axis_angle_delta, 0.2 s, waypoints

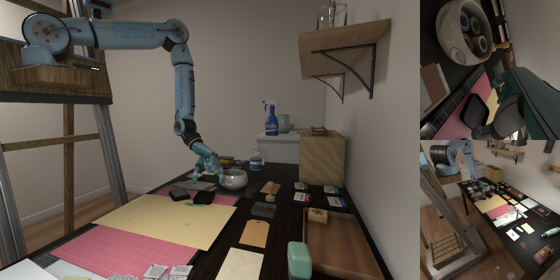R 624 171 65, 11 -52 -85, 98 21 0, 54, tips 15 0 124, 15 94 125, 6 44 74, -10 40 66, -22 39 60. Camera 943 -510 307, -41 90 -13, 91 41 -3

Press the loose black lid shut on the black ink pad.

position: 0.0 -1.9 -3.6; rotation: 0.99 -0.05 0.11 0.6; gripper: 5.5; thumb: 0.0 -0.1 0.0; index: 0.0 0.0 0.0; middle: 0.0 0.0 0.1; ring: 0.0 0.0 0.0; little: 0.0 0.0 0.0
